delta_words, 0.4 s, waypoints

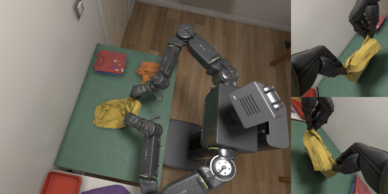R 5 945 352, -21 98 -4, -96 -21 -18, 1, tips 13 30 106, 19 44 106, 3 45 106, -11 39 102, -23 40 92. L -18 935 227, -18 98 11, 82 21 -54, 0, tips 11 -33 105, 14 -45 106, 3 -43 105, -10 -38 103, -23 -40 92. Base. Camera 1155, 6 93 36, 100 -7 0

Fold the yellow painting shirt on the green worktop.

R left 60 up 63 away 13 tipnear 1 tipleft 4 close 1t503529487i497484493m501491495r500500500l500500500 L left 61 up 63 away 10 tipaway 2 tipleft 4t504475489i503516494m500505497r500499500l500499500 B500500500
